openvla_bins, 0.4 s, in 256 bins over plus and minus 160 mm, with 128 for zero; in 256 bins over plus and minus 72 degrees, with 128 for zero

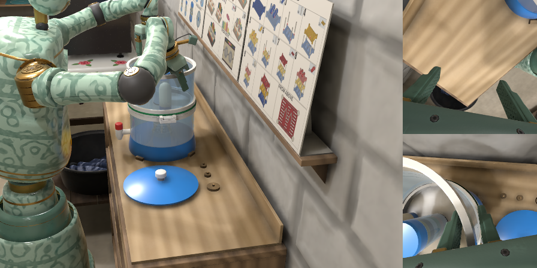R -62 -156 1643, 29 70 66, 54 45 -71, 26. L -195 -304 1989, -2 90 43, -74 28 -61, 90. Base. Camera 848, 2 -90 -44

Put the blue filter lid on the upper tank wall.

127 124 124 128 128 128 60 128 128 128 128 128 128 208 128 128 128
